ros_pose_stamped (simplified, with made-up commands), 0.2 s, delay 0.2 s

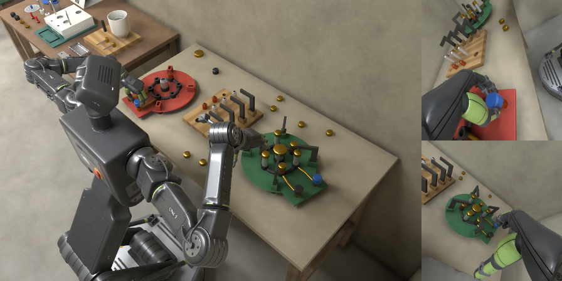R 297 -360 1154, 1 0 -100, 100 -1 1, 96, tips 15 -12 123, 21 106 124, 4 106 125, -13 107 122, -28 104 102. L 328 351 902, 1 0 -100, -39 92 0, 24, tips 15 -28 124, 25 -66 125, 6 -68 124, -10 -43 56, -22 -42 51. Base. Camera -256 -847 2082, 42 50 -76, 72 -69 -6
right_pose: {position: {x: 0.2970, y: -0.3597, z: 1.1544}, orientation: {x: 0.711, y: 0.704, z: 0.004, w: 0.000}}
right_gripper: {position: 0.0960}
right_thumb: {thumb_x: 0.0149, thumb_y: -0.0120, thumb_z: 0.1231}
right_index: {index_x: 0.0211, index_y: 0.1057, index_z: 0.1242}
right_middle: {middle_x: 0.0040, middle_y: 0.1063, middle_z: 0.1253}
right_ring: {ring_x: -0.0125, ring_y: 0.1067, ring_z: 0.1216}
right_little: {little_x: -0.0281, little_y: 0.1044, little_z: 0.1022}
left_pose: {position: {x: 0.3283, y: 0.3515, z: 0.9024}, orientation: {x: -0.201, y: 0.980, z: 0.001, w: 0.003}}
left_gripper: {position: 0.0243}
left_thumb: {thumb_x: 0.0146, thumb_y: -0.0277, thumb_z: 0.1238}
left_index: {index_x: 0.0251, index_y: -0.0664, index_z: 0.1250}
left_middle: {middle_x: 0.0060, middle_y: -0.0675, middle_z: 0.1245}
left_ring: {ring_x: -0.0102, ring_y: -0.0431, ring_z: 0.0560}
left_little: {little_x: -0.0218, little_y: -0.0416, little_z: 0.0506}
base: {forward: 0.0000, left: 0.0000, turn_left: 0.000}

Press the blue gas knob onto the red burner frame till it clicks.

right_pose: {position: {x: 0.2969, y: -0.3597, z: 1.1544}, orientation: {x: 0.711, y: 0.704, z: 0.004, w: 0.000}}
left_pose: {position: {x: 0.3277, y: 0.3515, z: 0.8911}, orientation: {x: -0.200, y: 0.980, z: 0.001, w: 0.003}}
left_gripper: {position: 0.0090}
left_thumb: {thumb_x: 0.0193, thumb_y: -0.0616, thumb_z: 0.1091}
left_index: {index_x: 0.0214, index_y: -0.0463, index_z: 0.1174}
left_middle: {middle_x: 0.0054, middle_y: -0.0509, middle_z: 0.1176}
left_ring: {ring_x: -0.0105, ring_y: -0.0425, ring_z: 0.0559}
left_little: {little_x: -0.0211, little_y: -0.0408, little_z: 0.0511}
base: {forward: 0.0000, left: 0.0002, turn_left: 0.000}
